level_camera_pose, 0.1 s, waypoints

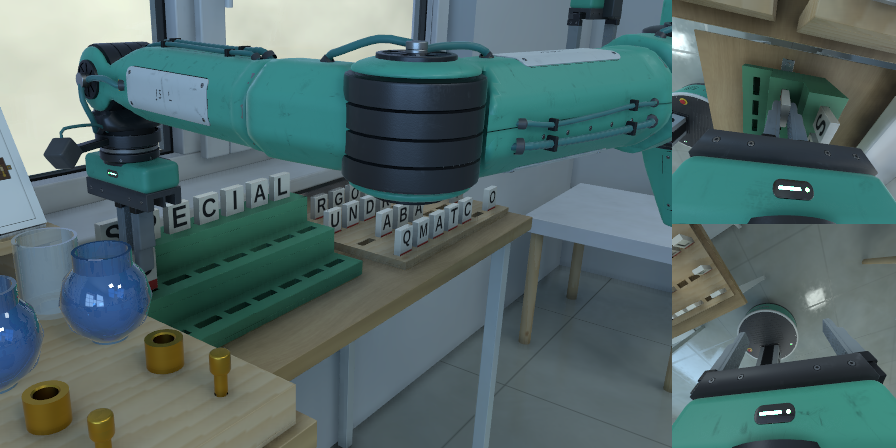R 499 103 1350, 0 100 0, 78 0 63, 110. L -224 293 727, 0 100 0, -79 0 62, 11. Base. Camera 369, 1 32 95, 100 -2 0
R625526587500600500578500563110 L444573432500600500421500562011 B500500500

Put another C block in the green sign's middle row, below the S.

L444576432500600501421499561000
